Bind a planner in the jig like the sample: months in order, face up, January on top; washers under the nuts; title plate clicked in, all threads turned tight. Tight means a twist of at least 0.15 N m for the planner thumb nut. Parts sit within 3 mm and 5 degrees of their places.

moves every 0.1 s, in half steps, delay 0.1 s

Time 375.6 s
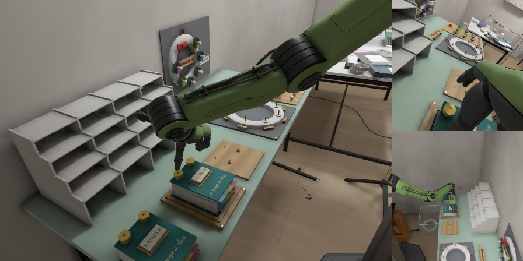C532 R491602385491598515558493581095t516493624i524602625m506604625r490540566e550541376

Rt499513500i500488500m500488500
Rt499512500i500489500m500488500
Rt500514500i500489500m500488500
Rt500515500i500488500m500488500
Rt500512500i500489500m500488500
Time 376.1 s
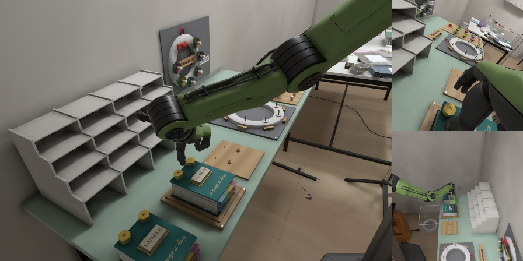C532 R491602385491598515558493581049t515518624i524581626m506582625r490540566e550541376

Ri500488500m500488500
Rt500501500i500495500m500493500
Rt500502500i500494500m500495500
Rt501505499i499496499m500497499
Rt500499500i500498500m500499500
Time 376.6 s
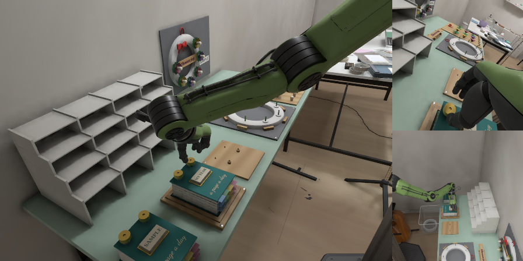C532 R491602385491598515558493581032t515524624i523570625m506572625r490540566e550541376

Rt501507499i500496499m500496499
R500498500500498500500t500498500i501500500m500500501
R488488501497482499500t500499500m500499500
R473474503493458500500
R467462501493440497500
